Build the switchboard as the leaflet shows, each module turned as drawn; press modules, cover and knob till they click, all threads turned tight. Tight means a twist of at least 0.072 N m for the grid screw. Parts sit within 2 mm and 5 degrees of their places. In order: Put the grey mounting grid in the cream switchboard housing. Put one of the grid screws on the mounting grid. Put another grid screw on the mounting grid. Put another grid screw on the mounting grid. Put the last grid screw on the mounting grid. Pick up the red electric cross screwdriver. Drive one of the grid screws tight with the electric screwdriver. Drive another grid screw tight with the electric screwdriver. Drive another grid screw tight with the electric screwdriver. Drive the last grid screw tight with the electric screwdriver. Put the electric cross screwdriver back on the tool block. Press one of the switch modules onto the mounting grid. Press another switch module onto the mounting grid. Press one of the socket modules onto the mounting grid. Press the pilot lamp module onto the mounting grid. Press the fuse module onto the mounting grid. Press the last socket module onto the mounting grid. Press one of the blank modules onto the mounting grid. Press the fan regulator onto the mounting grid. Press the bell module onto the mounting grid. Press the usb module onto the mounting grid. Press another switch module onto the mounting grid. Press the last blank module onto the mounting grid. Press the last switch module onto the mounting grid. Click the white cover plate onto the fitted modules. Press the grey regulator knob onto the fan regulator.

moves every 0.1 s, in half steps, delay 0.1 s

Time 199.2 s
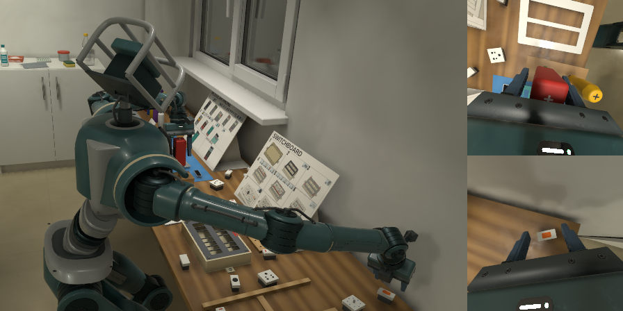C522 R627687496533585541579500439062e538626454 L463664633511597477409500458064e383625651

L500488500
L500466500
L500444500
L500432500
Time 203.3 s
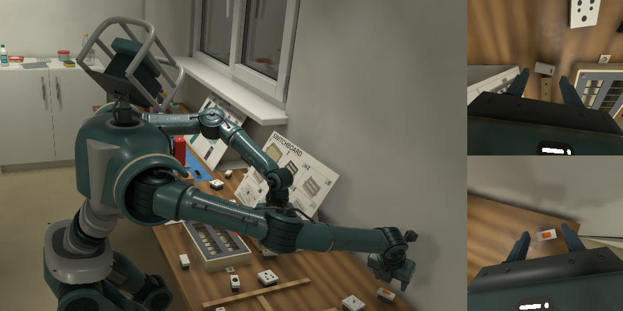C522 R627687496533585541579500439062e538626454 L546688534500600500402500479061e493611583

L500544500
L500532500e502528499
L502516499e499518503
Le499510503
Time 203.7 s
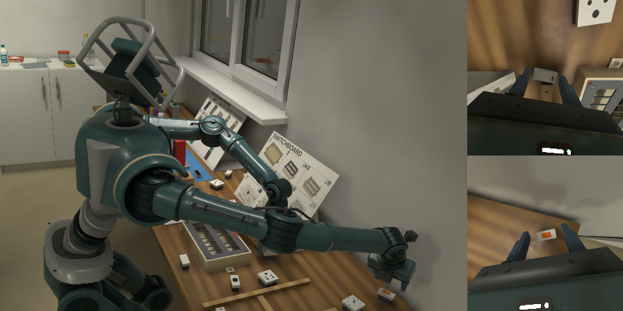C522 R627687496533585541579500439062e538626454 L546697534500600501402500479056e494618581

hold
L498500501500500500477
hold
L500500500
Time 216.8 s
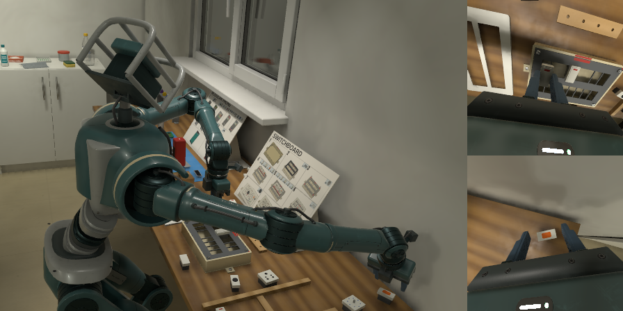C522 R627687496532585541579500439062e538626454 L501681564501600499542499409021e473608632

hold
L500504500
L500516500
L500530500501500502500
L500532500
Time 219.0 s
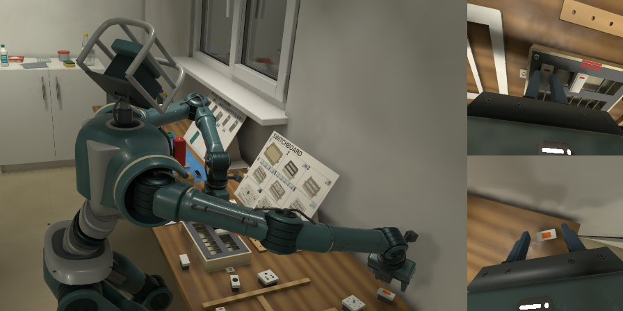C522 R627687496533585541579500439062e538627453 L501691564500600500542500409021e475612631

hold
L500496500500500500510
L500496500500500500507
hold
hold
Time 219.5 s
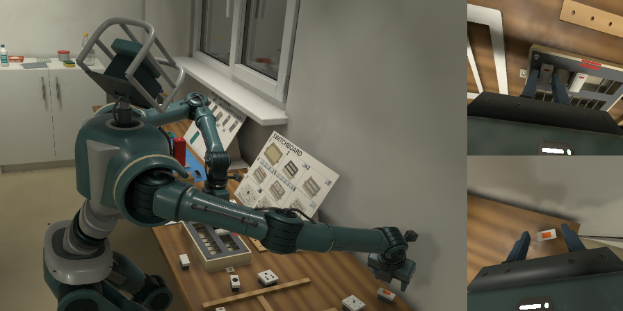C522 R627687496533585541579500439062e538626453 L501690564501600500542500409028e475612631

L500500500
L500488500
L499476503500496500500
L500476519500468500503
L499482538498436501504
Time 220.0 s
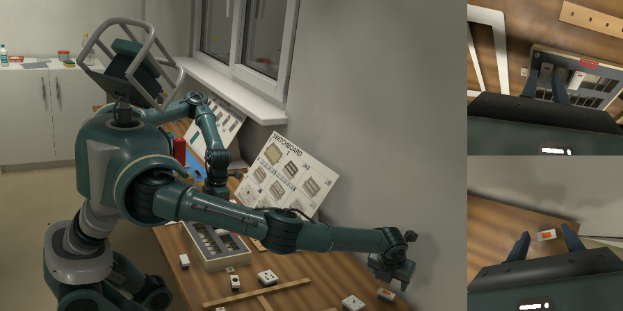C522 R627687496532585541579500439062e538626453 L501687564500600500543500410028e474611631

L498490548498414501500
L497496553500404500503e463488532
L498500555501402502500
L499502557501402502503
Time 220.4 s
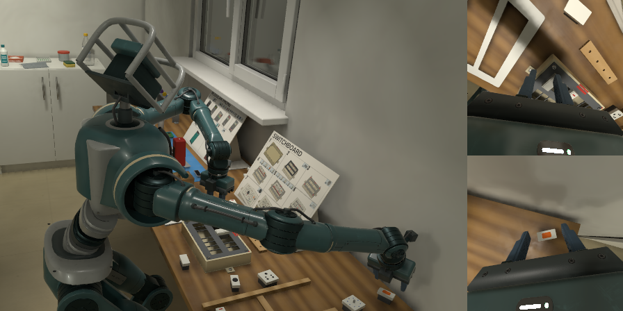C522 R627687496532585541579500439062e538626453 L501685574500600499587499450035e467608638

L499504557500402500500
L499504557500402500500
L498502555500400500500e461498524
L500502554501400502505e462498523
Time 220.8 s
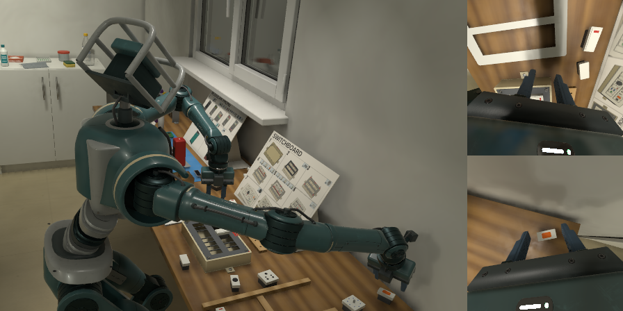C522 R627687496532585541579500439062e538626453 L501685587500600499597500524038e457609646

L501502556501402502500e465498519
L499504557500402500500
L498502555502402499500
L498502555501402502505
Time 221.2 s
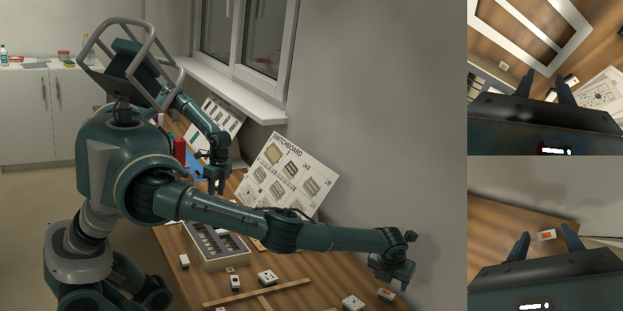C522 R627687496532585541579500439062e538626454 L500686599500600499553501585043e449609650

L501504556501400502500
L499504557500400500503e467498511
L499502557500402500500
L501500556500402500500
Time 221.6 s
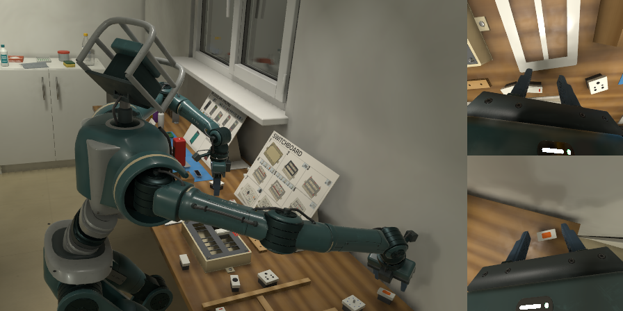C522 R627687496532585541579500439062e538626453 L500687612500600499480501598051e441610654

L500502554501402502500
L498504555501402502505
L499504557501402502500e478500506
L499502557501400502500e480498505
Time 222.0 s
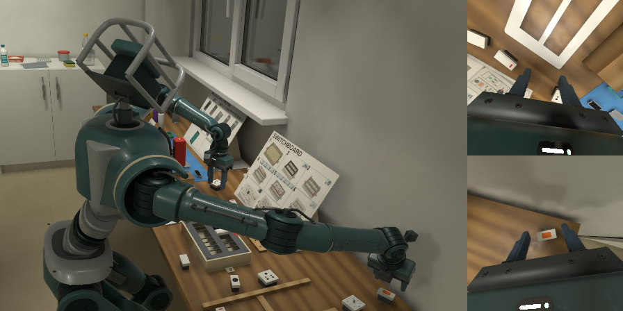C522 R627687496533585541579500439062e538626453 L500687625500600499418500557056e434611656

L501502556500400500500e481502504
L500504554500402500505e481506504
L500502554503406501500e483500503
L498502550501412502500
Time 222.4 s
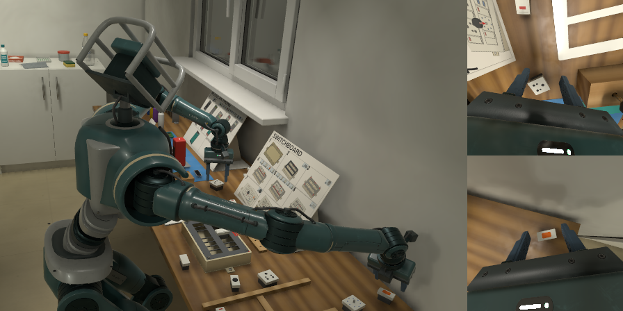C522 R627687496532585541579500439062e538626454 L500688637500600499401500484061e430612657

L500502542500426500500
L500502531500446500500
L500500516500472500500
hold
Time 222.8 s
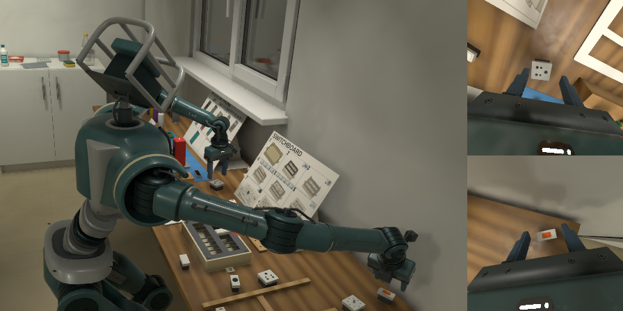C522 R627687496532585541579500439062e538626454 L499688647500600499425500433061e428612657

hold
hold
hold
L502522503503498501500
L502542508503498501495
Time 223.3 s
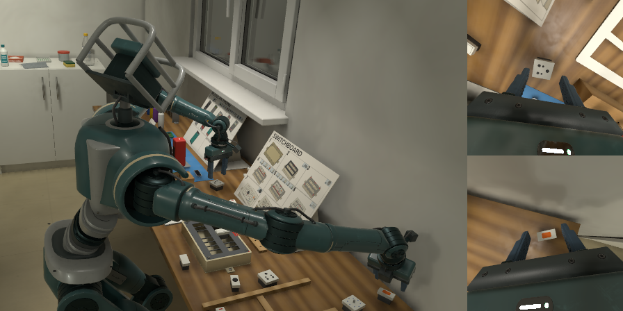C522 R627687496533585541579500439062e538626454 L500688647500600500428500431061e428612657

L501544506
L499532503
L500516500
L501506502
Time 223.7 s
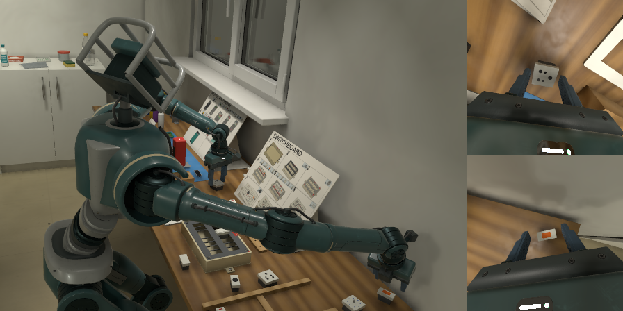C522 R627687496532585541579500439062e538626454 L500697648499600501428500430056e430615657

hold
L500500500500500500477
hold
hold
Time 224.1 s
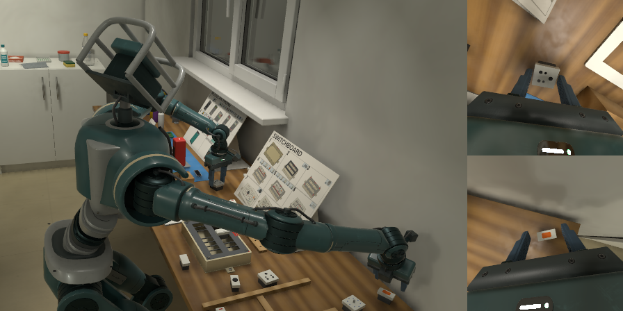C522 R627687496533585541579500439062e538626454 L500697648500600501428500430046e430616657

hold
hold
hold
L500486500
L500472496500504500500
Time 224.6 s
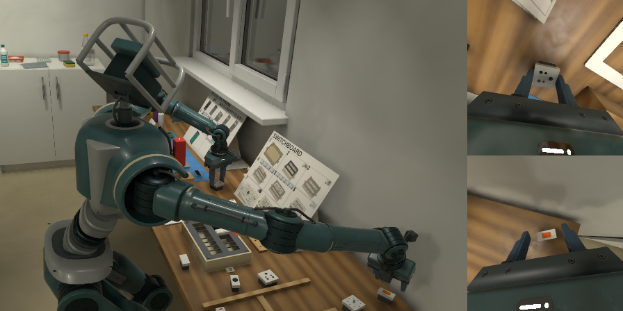C522 R627687496532585541579500439062e538626454 L500697648499600501428500430044e430616657

L501468474500528500500
L502470450500554500500e510484497
L505474434500570500500e516482495
L502480426498580501500e522486494
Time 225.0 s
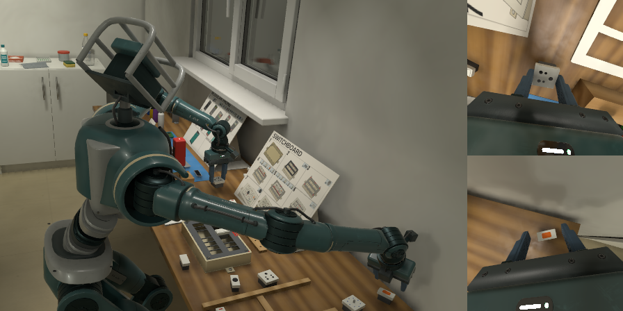C522 R627687496533585541579500439062e538626454 L500690641500600501412501453044e430613657

L504482421498588501500e528490492
L503482416500592500500e530486491
L502484415500592500500
L505484415498592501500
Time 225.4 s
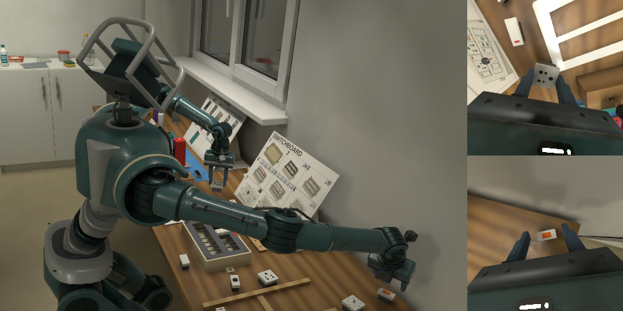C522 R627687496532585541579500439062e538626454 L501686623500600501402500520044e436610655

L505484415498592501500
L503482416499592498500
L503484416499592498500e548488478
L503484416498592501500e553486473
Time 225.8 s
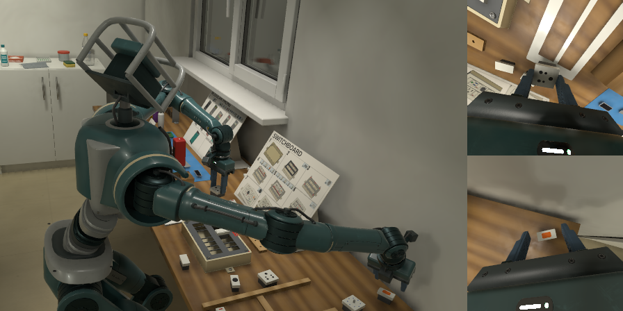C522 R627687496532585541579500439062e538626454 L502682604501600501439500579044e445608652

L505482415498592501500e557484466
L506484417500592500500
L506484417499592498500
L503484416499592498500
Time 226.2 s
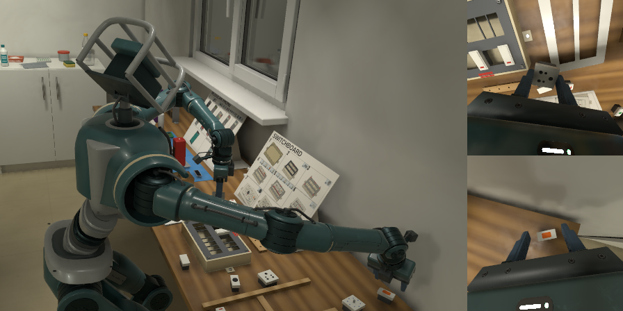C522 R627687496532585541579500439062e538626454 L503679585500600500506500600044e458605644

L503486416500592500500
L504490418500592500500e555496448
L504502418500592500500e555502444
L505514422499584498500e550512447
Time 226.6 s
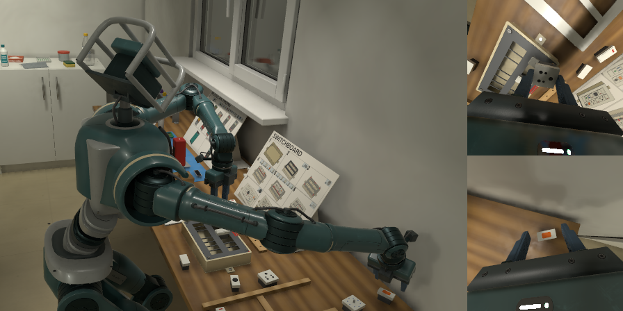C522 R627687496532585541579500439062e538626454 L504676566501600500570499571044e471604634

L504528449497554499500e534520463
L501534478498524501500
L500522496500508500500
hold
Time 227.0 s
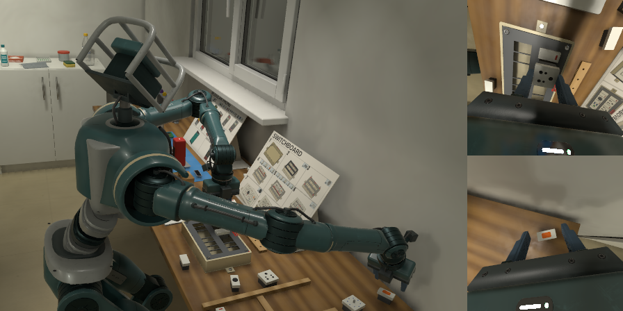C522 R627687496533585541579500439062e538626454 L504682556500600499591500542044e479608625

hold
L501500502
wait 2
L502514499
L503526498
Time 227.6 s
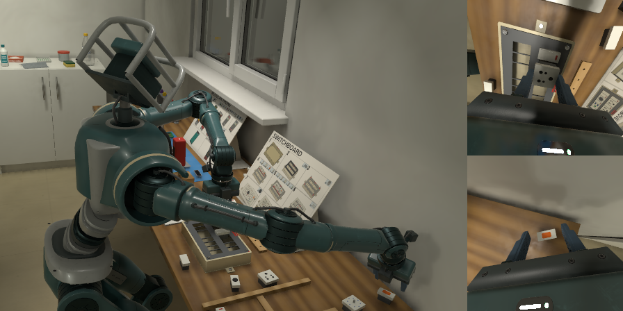C522 R627687496532585541579500439062e538626454 L504682556501600500591500542044e479608625

L502528499
L500524500500502500500
L498516501
L500508500
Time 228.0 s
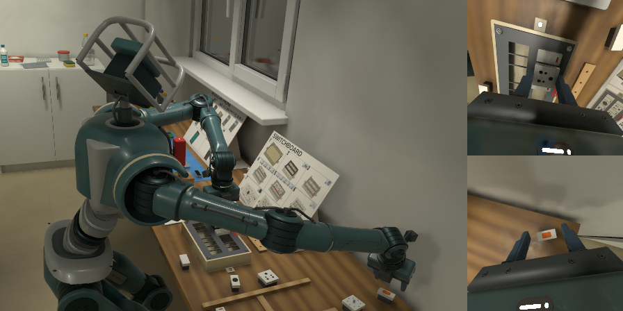C522 R627687496533585541579500439062e538626454 L505688556501600500591500542044e480611624

hold
hold
hold
L500510500
L500520500
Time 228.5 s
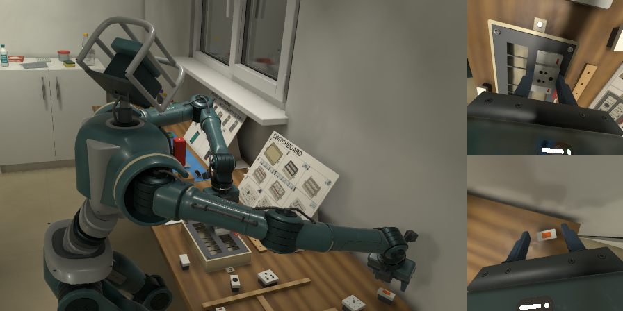C522 R627687496532585541579500439062e538626454 L505689556501600500591500542044e480612624

L500522500
L500522500
L500522500
hold
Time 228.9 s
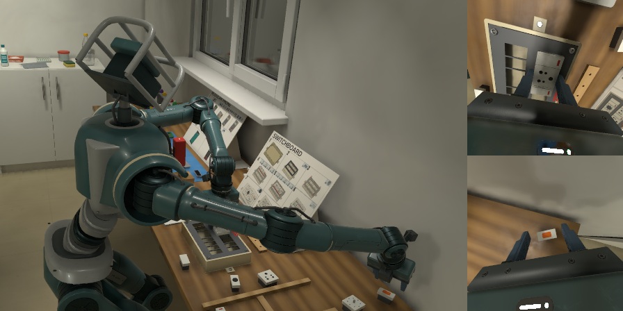C522 R627687496533585541579500439062e538626454 L505691556501600500591500542044e480613624

hold
hold
L500510500
L500500500
L500496500
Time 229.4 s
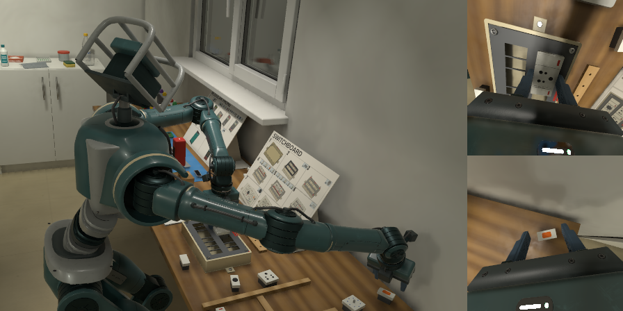C522 R627687496533585541579500439062e538626454 L505691556500600500591500542044e480613624

hold
hold
hold
R497520499503500501500
R496538500503500501494
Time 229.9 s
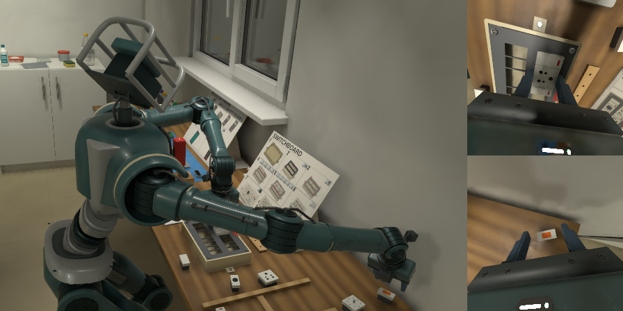C522 R627687496533585542579500439062e538627454 L505691556500600500591500542044e480613624

R497540502
R499530503
R500518500
hold
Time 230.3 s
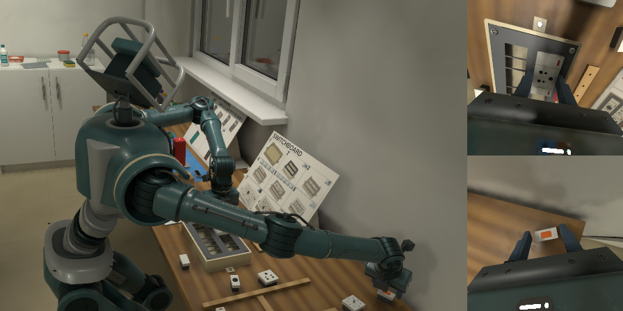C522 R626695496532585542579501439056e538630455 L505691556500600500591500542044e480613624

hold
R499500498500500500477
hold
R500500500
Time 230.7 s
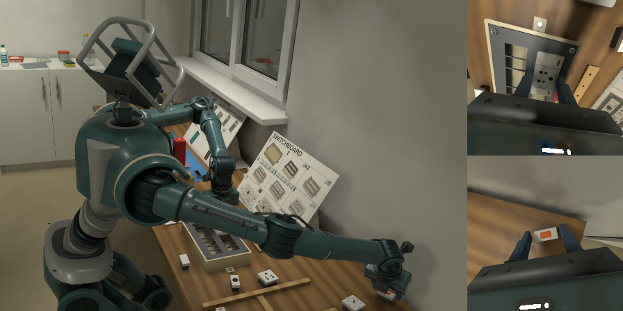C522 R626696496532585542579501439051e538631455 L505691556500600500591500542044e480613624

hold
hold
hold
L500496500500500500510
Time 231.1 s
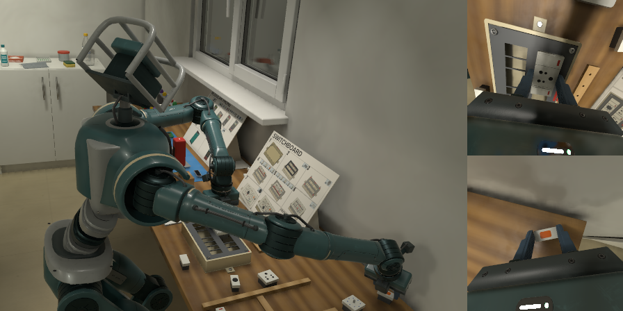C522 R626695496532585542579501439044e538631455 L505691556500600500591500542044e480613624

L500496500500500500504
hold
hold
R500492500 L500494500
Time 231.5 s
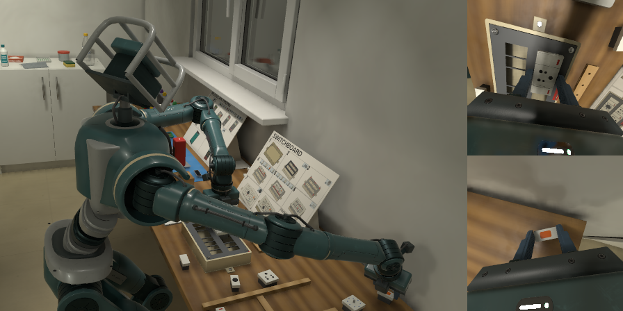C522 R626696496532585542579501439044e538631455 L505690556501600500591500542048e480613624

R500480500 L500482500
R485472507500496500500 L497470514500498500500
R458472516498488501500 L490466538500496500500
R436476522496482500500 L485466560500494500500
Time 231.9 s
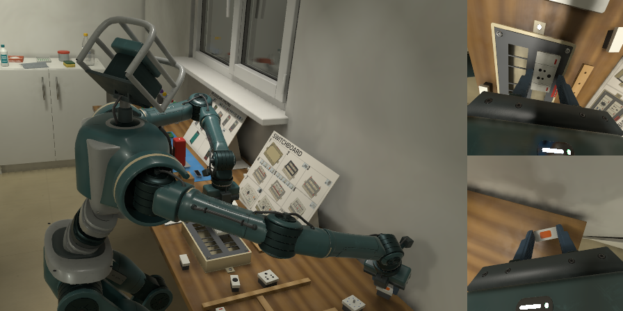C522 R624691497531585543580501441044e537628453 L504686558501600500590500543048e479611626

R422484526494478501500 L481470572500492500500
R411490530495474503500e478472452 L478472581500492500500
R403490533496472505500 L476472589501490502500
R398490536496472505500 L476472596501490502500
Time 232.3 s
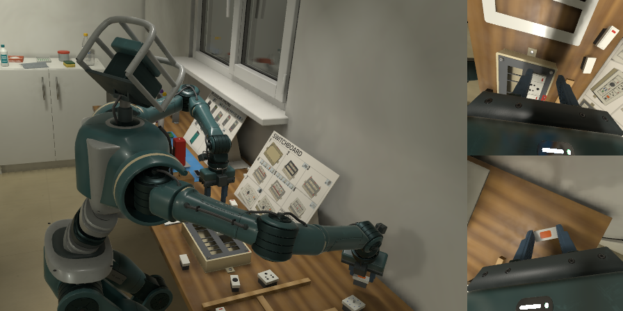C522 R603687504521587544591499458044e531621438 L499678578501600500587500549048e462606642

R396492537497470502500 L474472597500490500500
R396492537497470502500 L474470597500490500500e402492547
R396490537498470504500 L476470596501490502500e406496538
R396490537499470503500 L477472598501490502500e410500529
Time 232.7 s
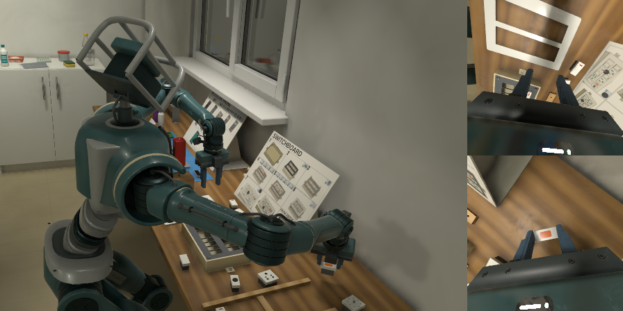C522 R583686511512588545597499476044e528619433 L495672598501600499584500555048e446605651

R396490537499470503500e490492487 L477470598500490500500
R395492535499470503500e492490491 L477470598500490500500
R398490536501470502500 L477472598501490502500
R398490536502470503500 L475472599501490502500
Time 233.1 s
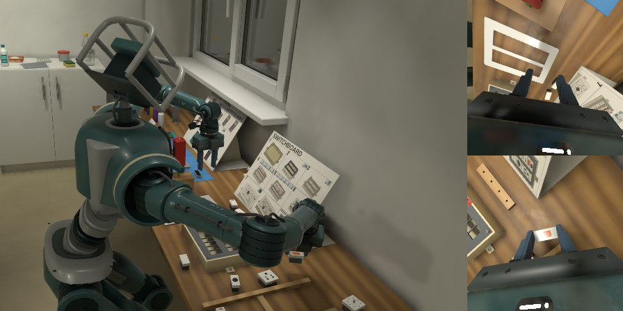C522 R560684519501589546600500499044e525618429 L489666620501600499579500561048e425606657

R398490536504472502500 L475470599503490501500
R396490537505472501500 L473474598503490501500
R396490537505470501500 L469480596500490500500
R398490536505470501500e513490518 L456490590500488500500
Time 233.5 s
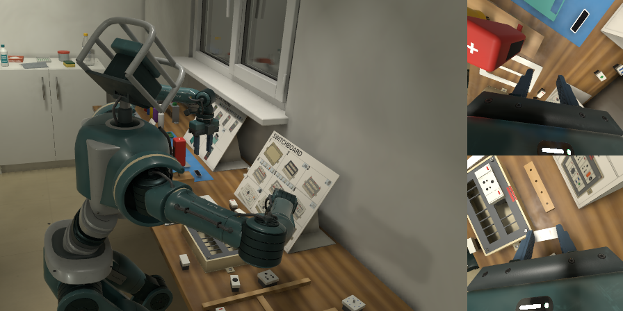C522 R536681527490587548598500521044e525618429 L483659642500600499574500567048e411610658

R400490535505472501500e516492523 L440506583503488501500
R415496530505476501500e517498525 L427524565503490501500
R442506521504484502500 L419540544501492502500
R468508512504492502500 L416550523500492500500
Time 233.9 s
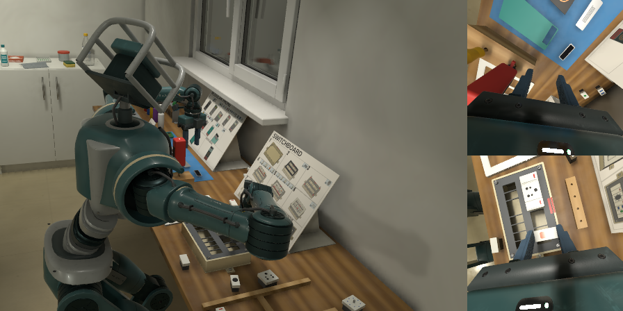C522 R516680534480585548592500540044e528617434 L469662658500600500568500573048e396617656

R486504504 L418558507500494500500
R497500499500498500500 L429552498500496500500
L447540497e452530471
L468524498501498502500
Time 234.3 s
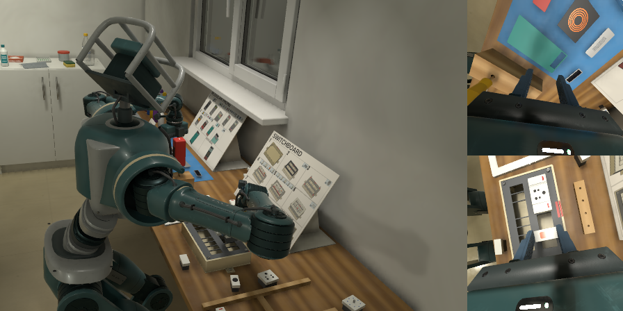C522 R514681535478585548591500542044e529617435 L451674660500600499565500576048e379625649

L489510497
L497502499
hold
hold
R500512500500502500500
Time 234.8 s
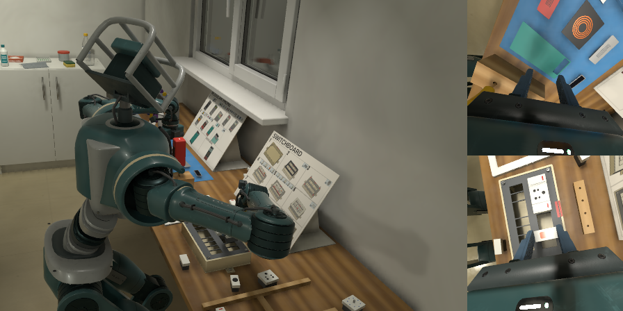C522 R514681535478585548591500542044e529617435 L449676660500600500565500576048e375628647

R500526500
R500528500
R500524500
R500516500
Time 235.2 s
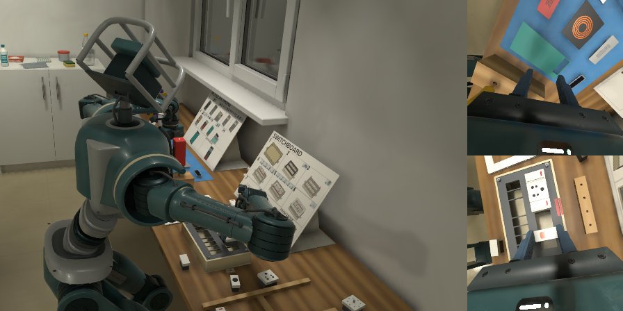C522 R514685535478585548591500542044e530619436 L449676660500600500565500576048e375627647

hold
hold
hold
R500512500
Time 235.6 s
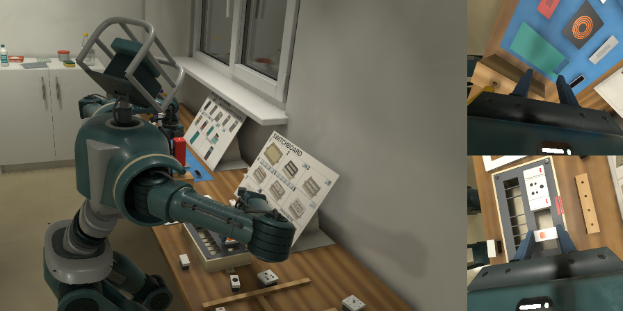C522 R514687535478585548591500542044e530620436 L449676660500600500565500576048e375627647

R499522503
R499524503
R498526504500500500500
R498522504
